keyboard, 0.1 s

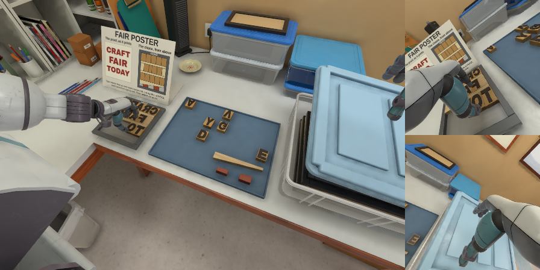R 421 267 321, 0 100 0, 50 0 87, 119, tips 21 -14 152, 30 130 154, 6 130 155. L -316 617 539, 6 99 12, -41 13 -90, 36, tips 21 -20 153, 22 -97 155, 9 -54 93. Camera 1466, 0 80 60, 100 0 0

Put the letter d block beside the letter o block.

L> d5 r4 s1 k2 e3 j1
